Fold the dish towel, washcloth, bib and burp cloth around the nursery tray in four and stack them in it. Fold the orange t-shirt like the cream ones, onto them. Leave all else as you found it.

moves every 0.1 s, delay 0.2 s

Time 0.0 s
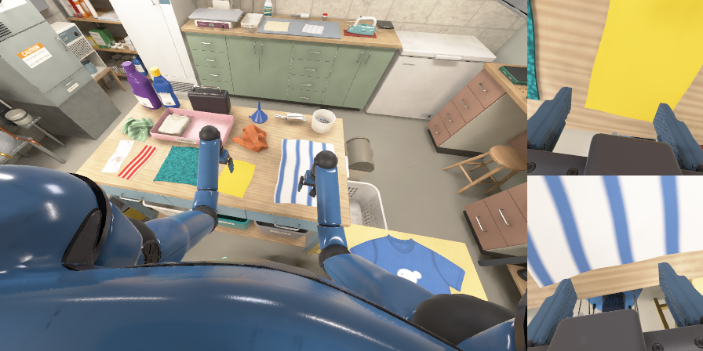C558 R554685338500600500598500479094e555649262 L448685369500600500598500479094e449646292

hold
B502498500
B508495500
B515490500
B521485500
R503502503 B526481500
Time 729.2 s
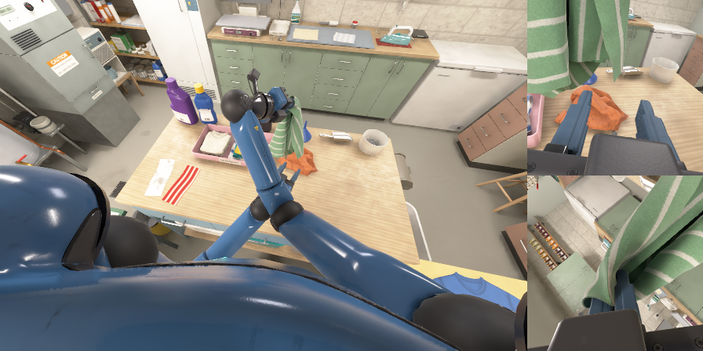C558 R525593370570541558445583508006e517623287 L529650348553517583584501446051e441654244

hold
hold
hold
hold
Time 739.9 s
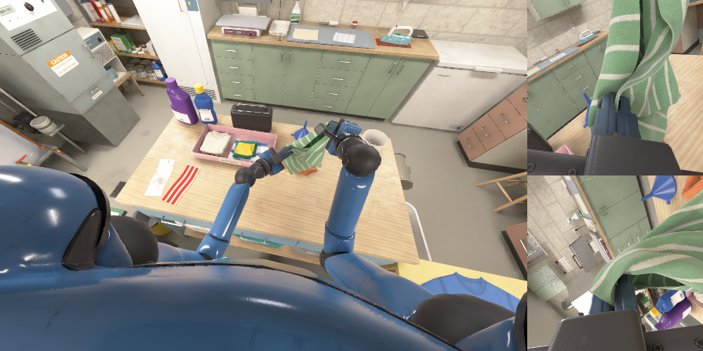C558 R558608361499541591476589460006e557650262 L527641365574515566548556433005e452655256

R504510496499487491500 L493491501505496516500
R504510496499487491500 L494490501505495516500
R504510496499487491500 L494489501505495517500
R503511496499487491500 L493488501505496517500
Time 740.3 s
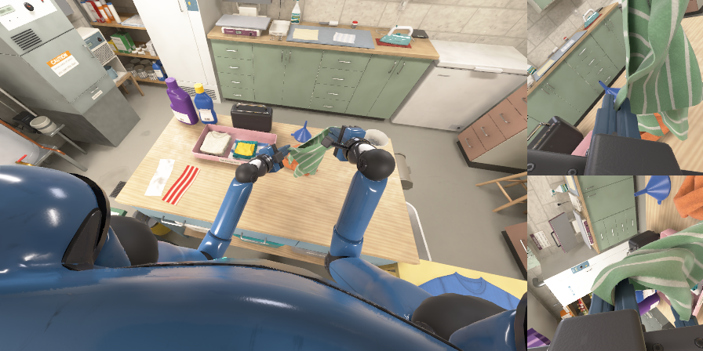C558 R560612359487543589498590457006e560650258 L524638365563528572536572441002e453655258

R503511497499487492500 L493487501505496517500
R502511497499487492500 L494486501504496517500
R502511496499487491500 L493485501504496516500
R502511496499488491500 L493485501505496516500
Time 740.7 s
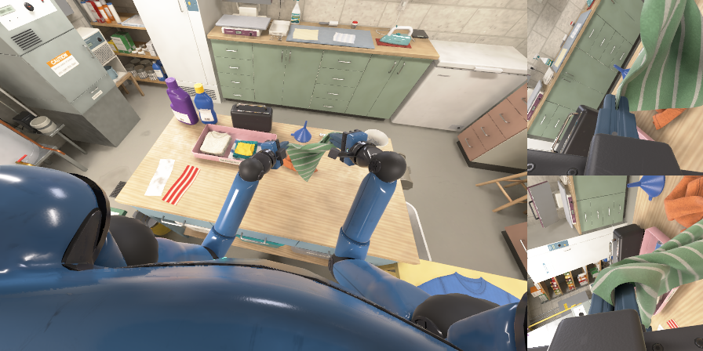C558 R561617358475546585518589457006e563651257 L521632365550537578519583448002e457654263

R501510497500488492500 L494486501505496515500
R500510497500489493500 L494486500504496514500
R500510497499490493500 L495486500504497513500
R500509497499491493500 L495488501503497512500
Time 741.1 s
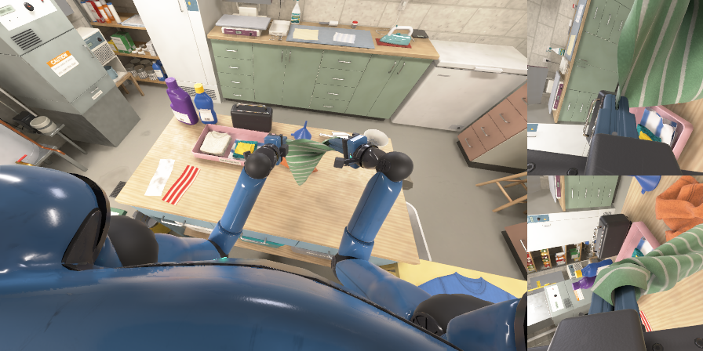C558 R562623356465551579538584463006e564651257 L518625366535542584500590455002e461653268

R500507498500493495512 L495490501503497510500
R501505499500496497500 L496494501502498506500
R501502498499498498527 L498497501
hold
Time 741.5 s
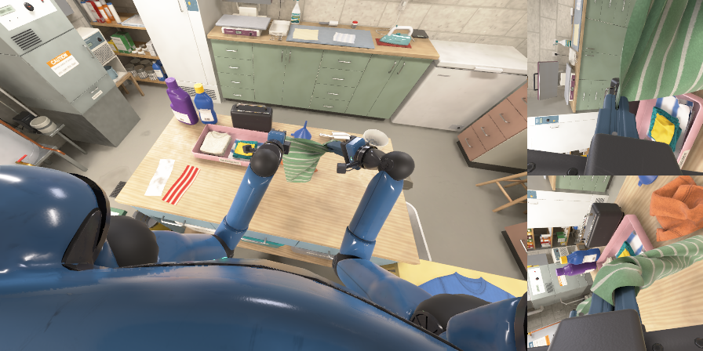C558 R561626356461553575547582466011e565650257 L517622366528543586490590458002e465652271

hold
hold
hold
R503498496 L500498500500499500500
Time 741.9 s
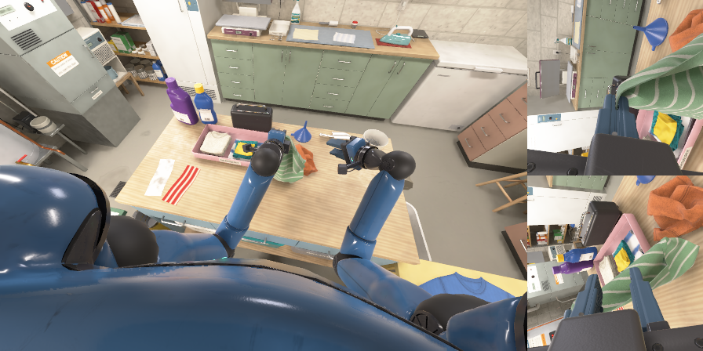C558 R562626355461554575548581466033e565650258 L517621366527543586490590458002e465652271

R506496492500500500503 L500495501501497500500
R508494489 L500494501501496500500
R508494487500500500505 L500493501500496501500
R508494486 L501492502500496501500
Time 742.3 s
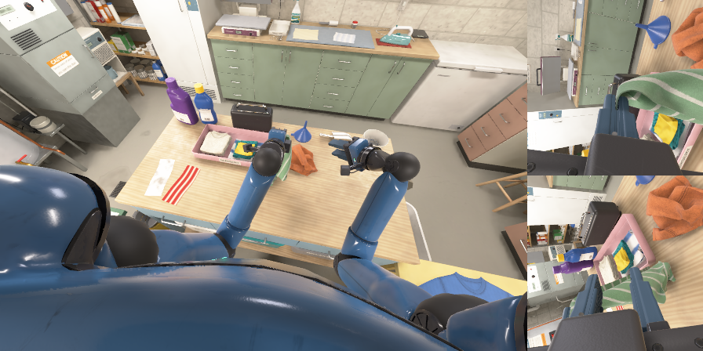C558 R564624352461554575548581466036e566650257 L517620366524542588492591459002e466652272

R508495486 L500492503501495500500
R507496486 L500491503501495500500
R505497486 L500491502501495500500
R503497488502500498500 L500491502501494500500
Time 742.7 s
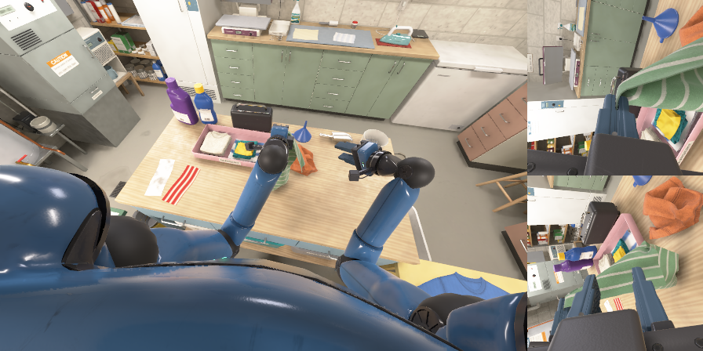C558 R567622346461554575548581466038e567651255 L517616368517542589494591459002e470650275

R501498490503499496503 L499490503501494500500
R500500494502499497500
L500498500500499500500
hold
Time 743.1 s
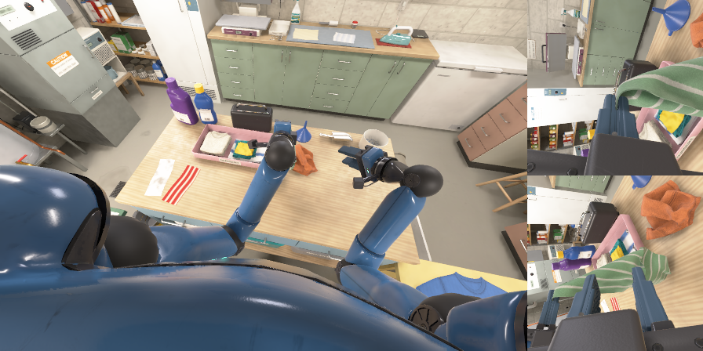C558 R568621342463553576551580469041e567652252 L517613369510541591497591459002e473649277

hold
hold
R500499500
hold
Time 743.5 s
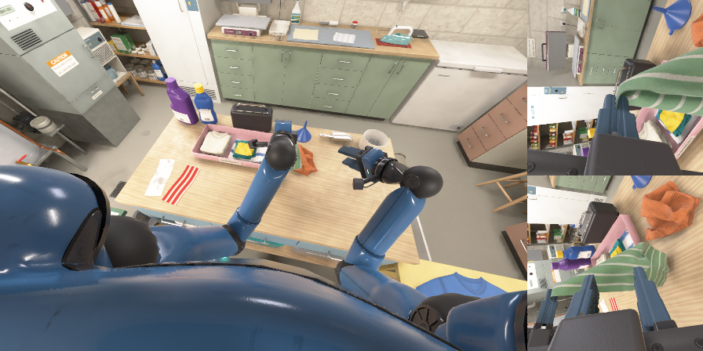C558 R568621342463553576551580469041e567652252 L517613369510541591497591459002e474648277

hold
hold
R499501497504498494500 L500496502500498500500
R497502494509496489500 L500491503500495500500
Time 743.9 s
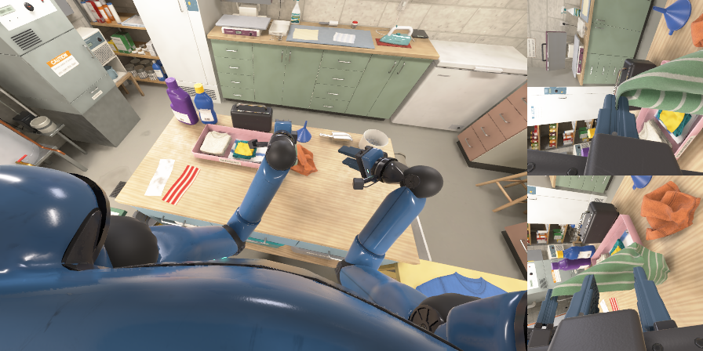C558 R568621342463553576551580469041e567652252 L517613369510541591497591459002e474649277

R496503493510495487500 L500489502501494500500
R495503493511495487500 L500490502501494500500
R494505494511496487500 L500491502501494500500
R492507495511496487500 L500490502501494500500
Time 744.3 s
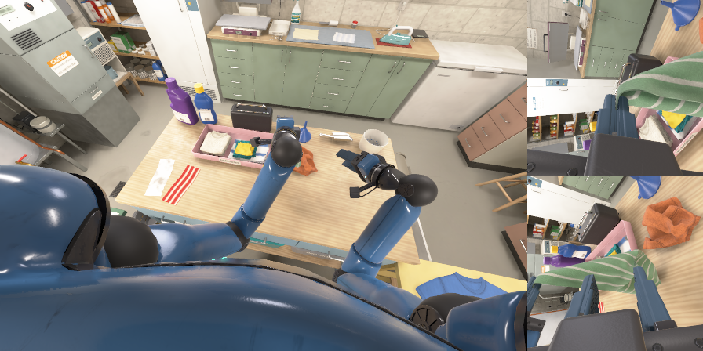C558 R567623339467548581567573484041e562654244 L517609370503540591501591460002e478646280

R491509496511495486500 L499490503501494500500
R490510496511495486500 L499490503501494500500
R488512496510496487500 L500490503501494501500
R487513497510496487503 L500490502500494501500
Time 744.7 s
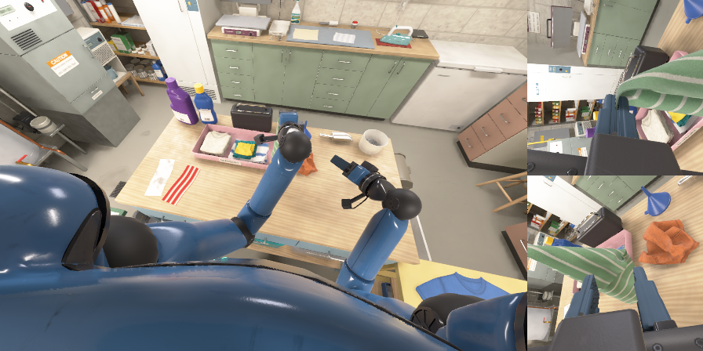C558 R562627337471540587583556503041e556655231 L517604371493539592504592461002e483644283

R485514498511495487500 L500490502500494500500
R483516499511495487500 L500491502501494500500
R482518500511495487500 L500491502501494500500
R481518500510495487500 L500491503501495500500
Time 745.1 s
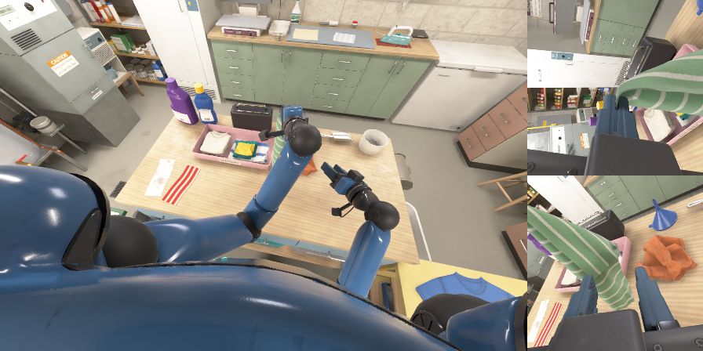C558 R556633337471532590591539515044e551654218 L517601372485538591507592462002e487640286

R480519501510496488500 L499491503501495500500
R480519502510496489500 L500492502501495500500
R480518503508496489500 L500492501501495500500
R481517503507497490500 L500492501500496500500
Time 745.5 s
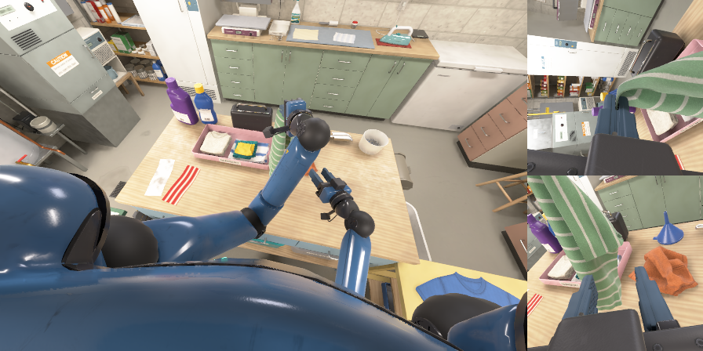C558 R546643337470522593595515527044e552652208 L517597374477537590510593464002e491637288

R482516503507497492500 L500494502500496500500
R484514503506497493500 L500495502500496500500
R491508502 L500497501
R497502500501500499500
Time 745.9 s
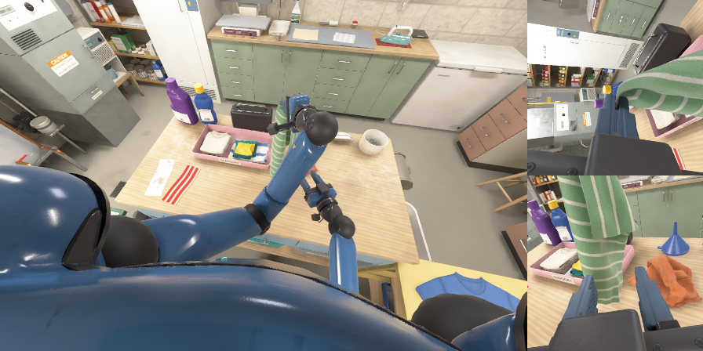C558 R539649339469517593595501531044e554652205 L517594374472537588512593465002e494634290

hold
hold
hold
R500500500
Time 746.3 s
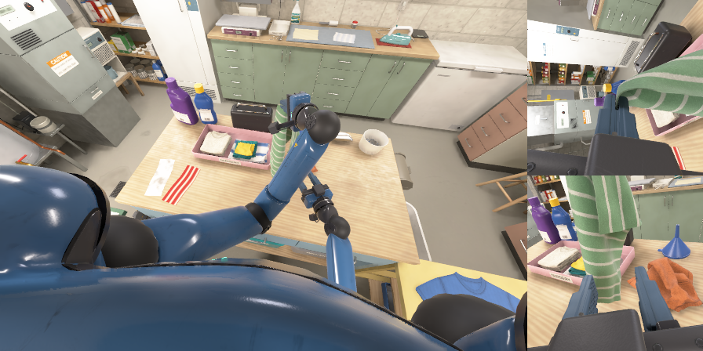C558 R539649339469517594595500531044e555652205 L517594374472537588512593465002e495634290

hold
hold
hold
hold
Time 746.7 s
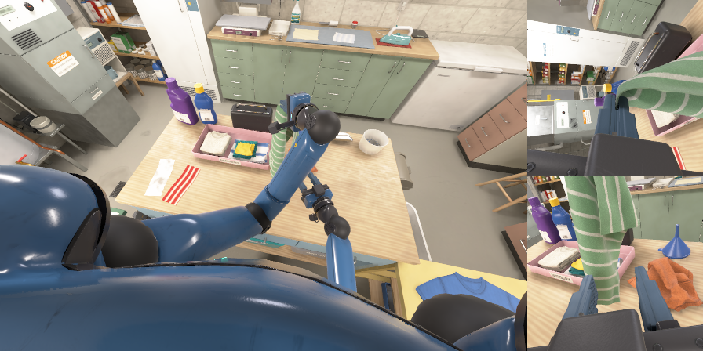C558 R539650339469517594595500531044e555652205 L517594374472537588512593465002e494634290

hold
hold
hold
hold
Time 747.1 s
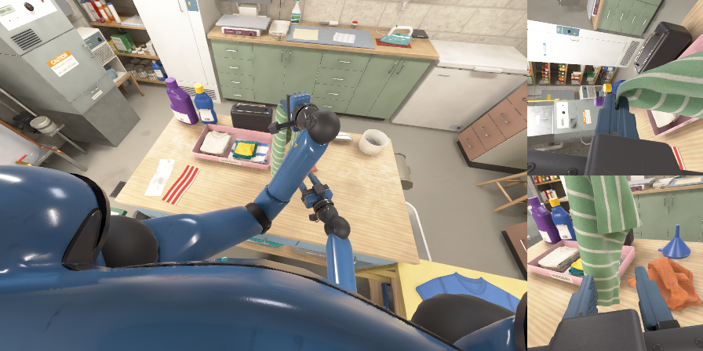C558 R539650339469517594595500531044e555652205 L517594374472537588512593465002e494634290

hold
hold
hold
hold
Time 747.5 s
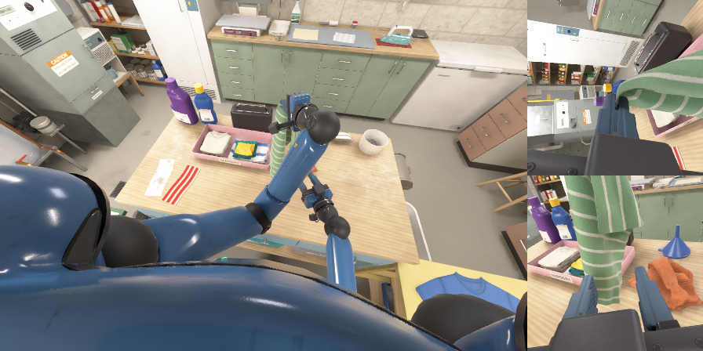C558 R539650339469517594595500531044e555652205 L517594374472537588512593465002e494634290

hold
hold
hold
hold
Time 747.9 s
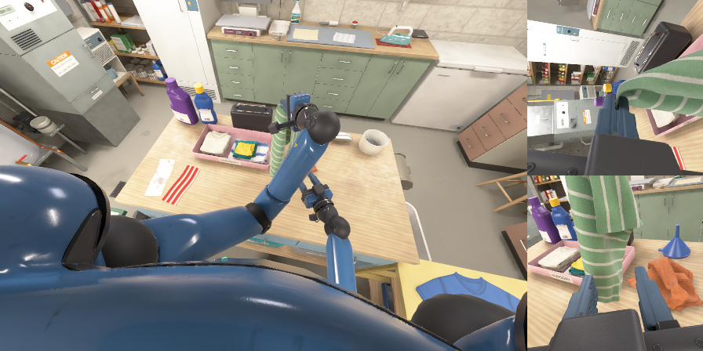C558 R539650339469517594595500531044e555652205 L517594374472537588512593465002e494634290

hold
hold
hold
hold
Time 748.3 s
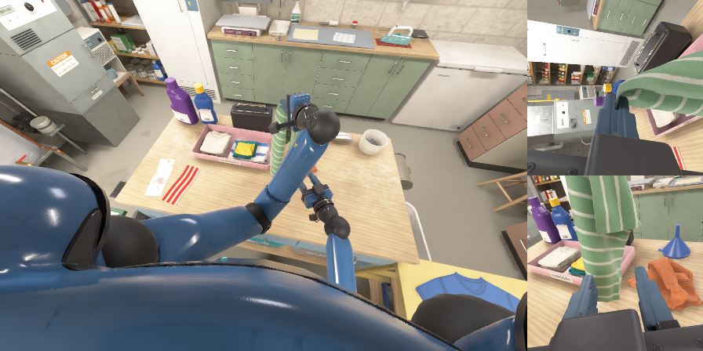C558 R539650339469517594595500531044e555652205 L517594374472537588512593465002e494634290

hold
hold
hold
hold
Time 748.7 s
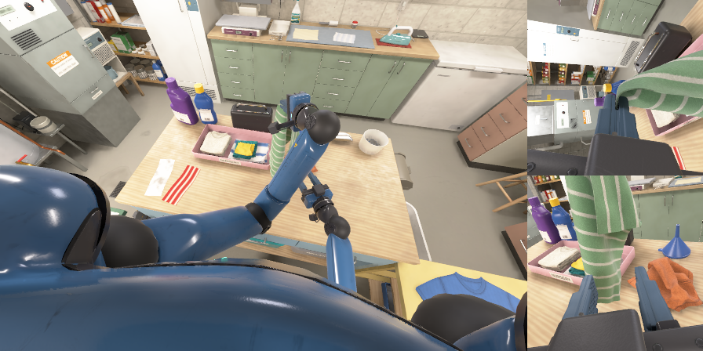C558 R539650339469517594595500531044e555652205 L517594374472537588512593465002e494634290

hold
hold
hold
hold
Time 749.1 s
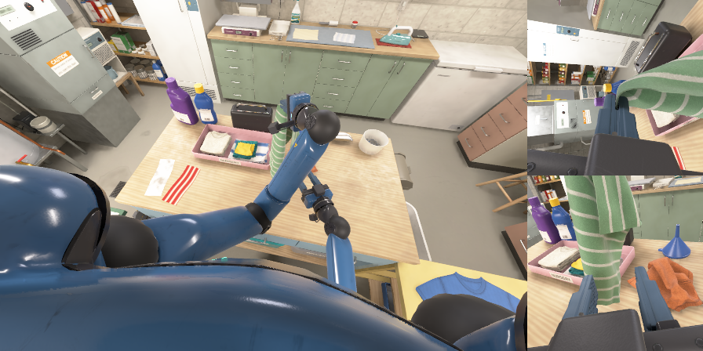C558 R539650339469517594595500531044e555652205 L517594374472537588512593465002e494634290

hold
hold
hold
hold
hold
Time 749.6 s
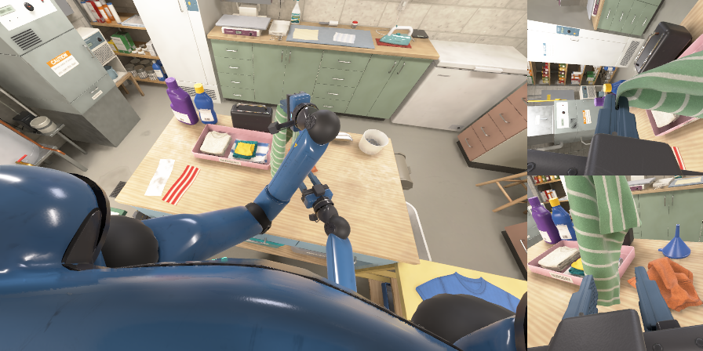C558 R539650339469517594595500531044e555652205 L517594374472537588512593465002e494634290

R501499500500502500500 L502499500501499500500
R503499500500504500500 L504499500501497500500
R504499500500506500500 L505499500500497500500
R504499501501507500500 L506500500500496500500
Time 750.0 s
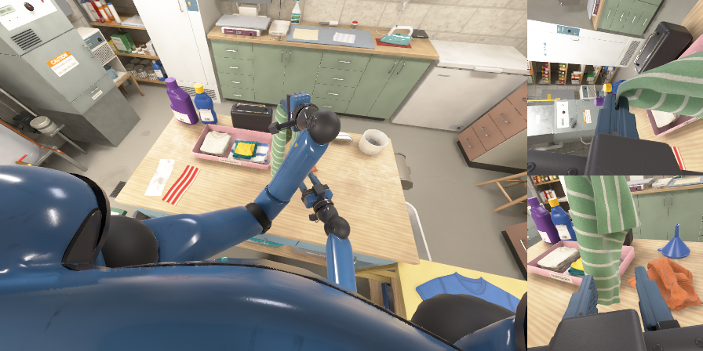C558 R539649339471517594596500529044e555651204 L517594374471537588513593466002e495634290

R504498501501508500500 L507499500500496500500
R504498502501508500500 L508499500500496500500
R503497502501508500500 L507499501500495499500
R503497503501509500500 L508499501500494499500
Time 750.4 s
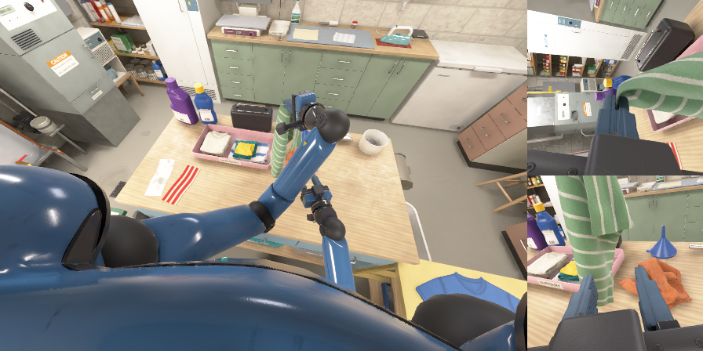C558 R541649339482516597598500519044e558651204 L520594375465537586514593466002e499631291

R504496504501510500500 L508499501500494500500
R504497504501510500500 L509500501500495500500
R504497504501510500500 L509499501500495500500
R504496505501510500500 L509499500500494500500
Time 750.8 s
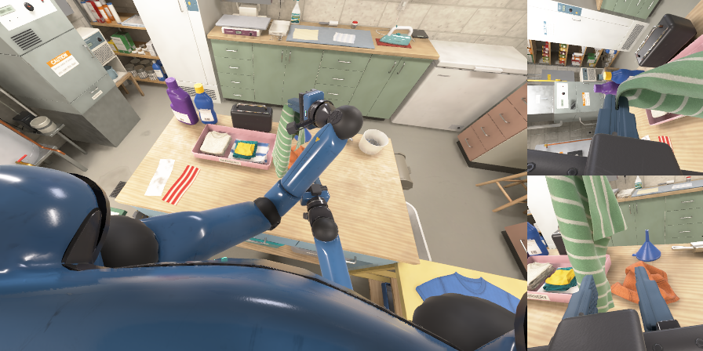C558 R542648341495515599600500505044e561652206 L524593375458537583518593468002e503627292

R504496508500509500500 L509499500500494500500
R503496511500508500500 L508499501500495500500
R502496513501508500500 L508499501500495499500
R502496514501507500500 L508499501500495499500
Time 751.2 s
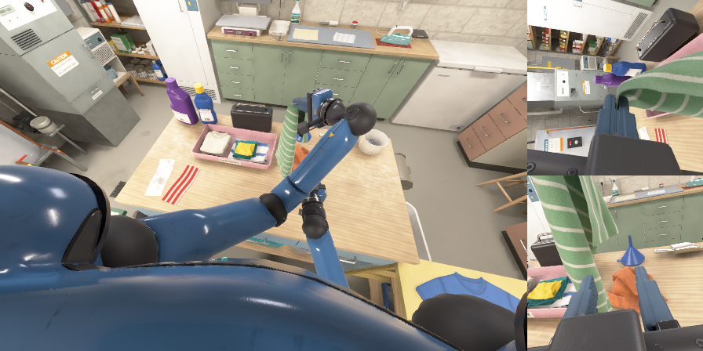C558 R544646344509514599600500491044e561653212 L528593375451537579520593469002e507622293

R502495515501507500500 L508499500500495500500
R502495515500507500497 L507498500500495500500
R501496515500506500500 L506499500500496500500
R500497514500505500500 L506499500500496500500
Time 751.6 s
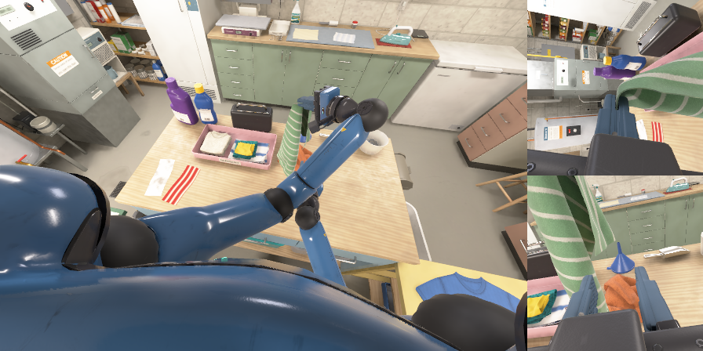C558 R545644351522512597598500478044e559655221 L532593376444537574523593471002e511617295

R500497513500504500497 L505499500500496500500
R501497511500504500500 L504499501500497500500
R500498506
hold
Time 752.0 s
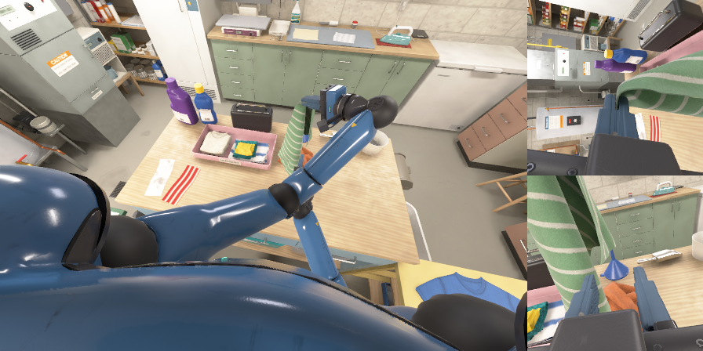C558 R545643357529512595596500471041e556655229 L534593376440537571525593472002e513613296

R500499499 L500499499
hold
hold
L500500500
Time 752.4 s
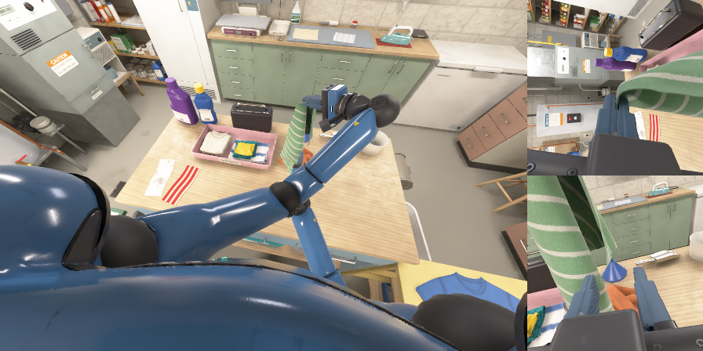C558 R545643358529512595596500471041e556655229 L534593376440537571525593472002e513613296

hold
hold
hold
hold
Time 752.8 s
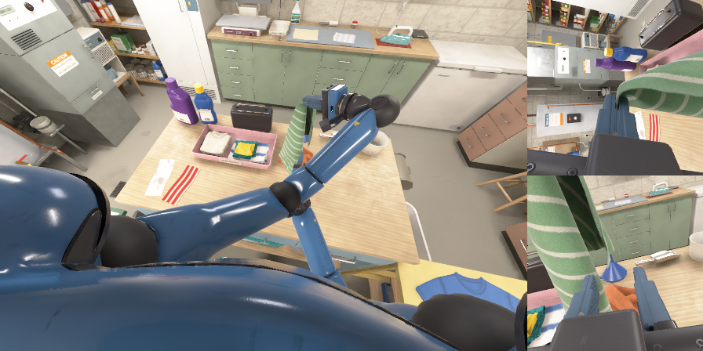C558 R545643358529512595596500471041e556655229 L534593376440537571525593473002e513613296

hold
hold
hold
hold
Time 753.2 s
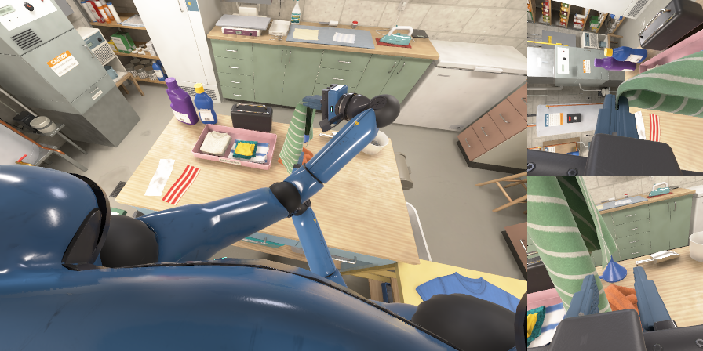C558 R545643358529512595596500471041e556655229 L534593376440537571525593473002e513613296

hold
hold
hold
hold
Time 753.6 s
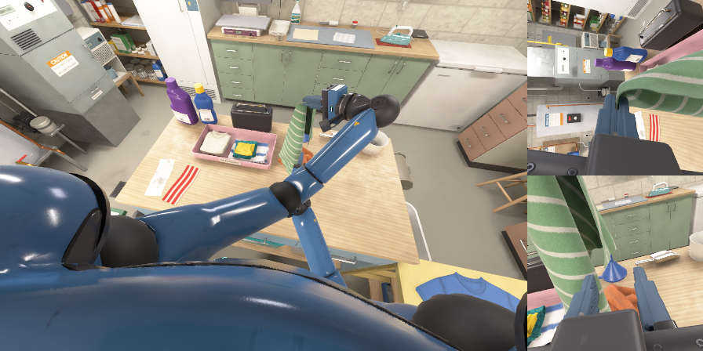C558 R545643358529512595596500471041e556655229 L534593376440537571525593472002e513613296

hold
hold
hold
hold
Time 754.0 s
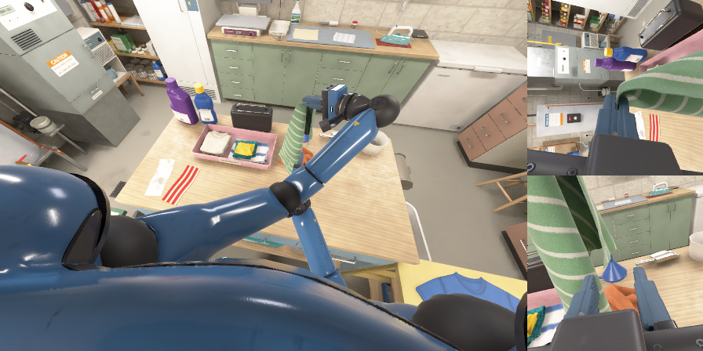C558 R545643358529512595596500471041e556655229 L534593376440537571525593473002e513613296

hold
hold
hold
hold
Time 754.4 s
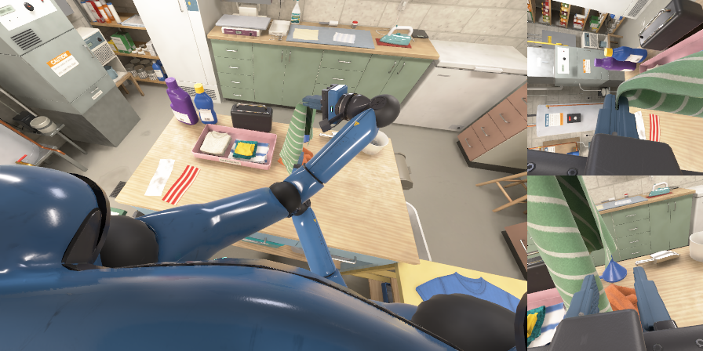C558 R545643358529512595596500471041e556655229 L534593376440537571525593473002e513613296

hold
hold
hold
hold
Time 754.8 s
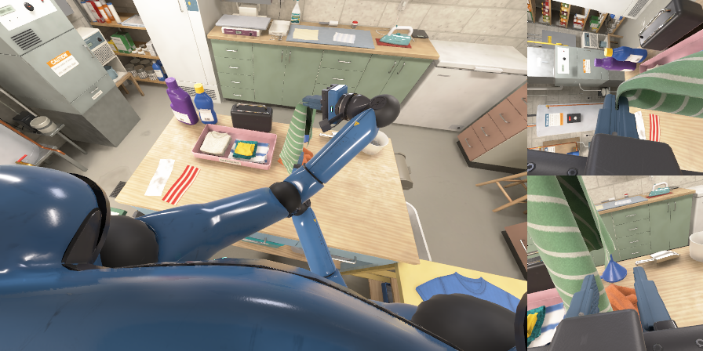C558 R545643358529512595596500471041e556655229 L534593376440537571525593473002e513613296

hold
R501500504
R502500508501500500500
R502500510501501500500
R502501511501501499500
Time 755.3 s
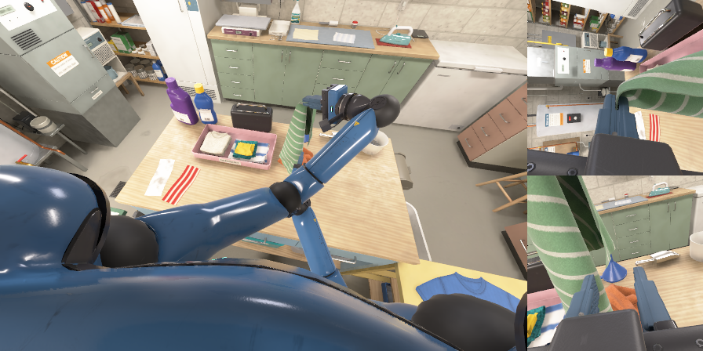C558 R546643359529512595596500471041e555655231 L534593376440537571525593473002e513613296

R502500513
R502500514501500500497
R503500514501501500500
R503500514501501500496
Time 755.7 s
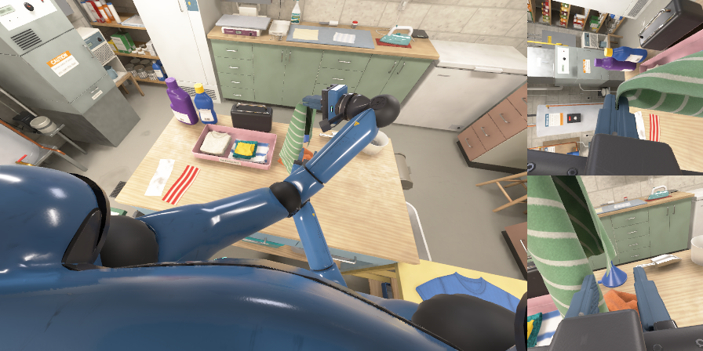C558 R547643365530510595595500470041e554655235 L534593376440537571525593472002e513613296

R503500514
R503500513501501499500
R502501512
R502500512501500500500
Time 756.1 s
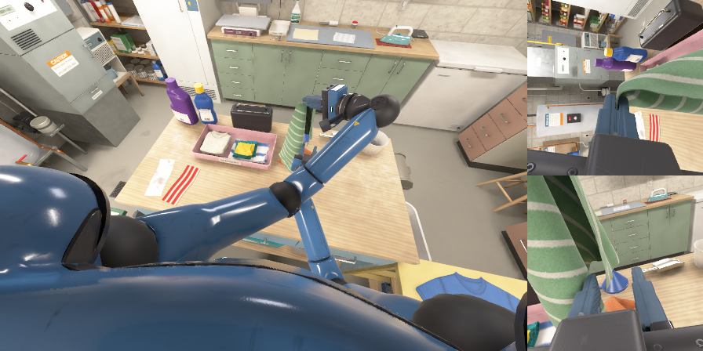C558 R548643371531509595595500469037e552654241 L534593376440537571525593473002e513613296

R502500510501500500500
R502500508
hold
hold
